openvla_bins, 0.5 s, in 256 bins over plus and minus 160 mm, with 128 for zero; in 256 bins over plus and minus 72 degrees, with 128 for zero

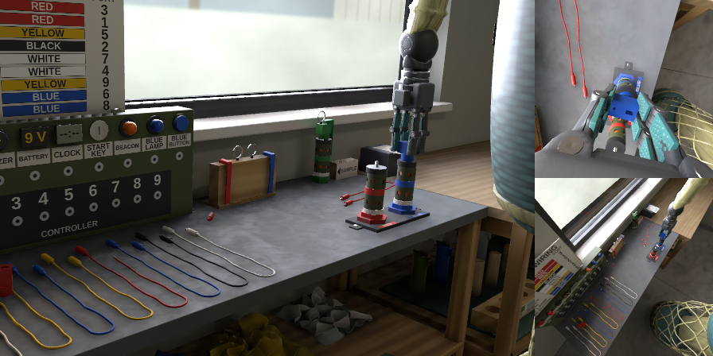R 329 -77 1406, -5 97 25, 61 23 -76, 36. Base. Camera 423, 5 -97 -24

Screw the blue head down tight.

128 128 128 128 128 128 139 128 128 128
